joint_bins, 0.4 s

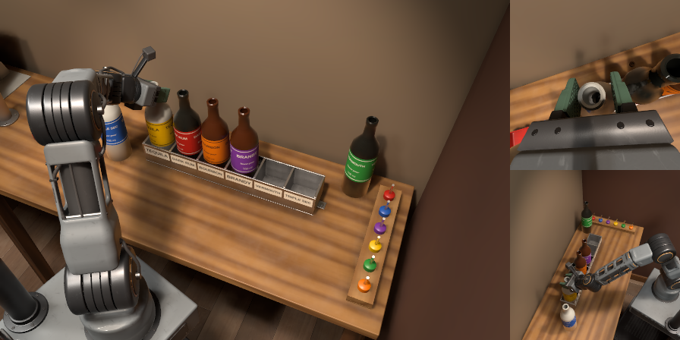R joints -47 21 108 -79 32 -75, 503 331 1062, 79 9 -60, 11 -99 0, 45. Torso joints 510. Camera -84 -461 1844, 52 40 -76, 62 -78 1

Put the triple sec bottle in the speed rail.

118 109 137 143 136 115 136 128
